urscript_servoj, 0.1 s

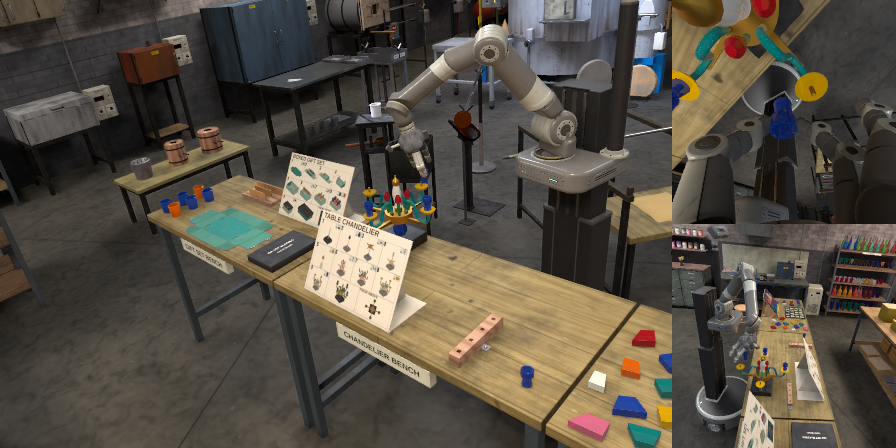R joints 15 32 -39 103 -7 79 43, 374 -346 1144, -23 13 -96, -57 -82 3, 25, tips 0 -26 175, 30 94 176, 0 22 178, -30 95 176. Torso joints 916. Base. Camera 1587 1199 1958, -41 -79 -46, -84 52 -14
servoj([0.2538, 0.5579, -0.6871, 1.7975, -0.1304, 1.3740, 0.7539])
rq_move(212)
set_thumb([0.000, -0.026, 0.175])
set_index([0.030, 0.094, 0.176])
set_middle([0.000, 0.022, 0.178])
set_ring([-0.030, 0.095, 0.176])
set_torso([0.916])
set_base([0.000, 0.000, 0.0000])

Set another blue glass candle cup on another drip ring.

servoj([0.3273, 0.5987, -0.6867, 1.7227, -0.1402, 1.4101, 0.6854])
rq_move(237)
set_thumb([0.000, -0.008, 0.169])
set_index([0.030, 0.094, 0.177])
set_middle([0.000, -0.008, 0.165])
set_base([0.000, 0.000, 0.0004])
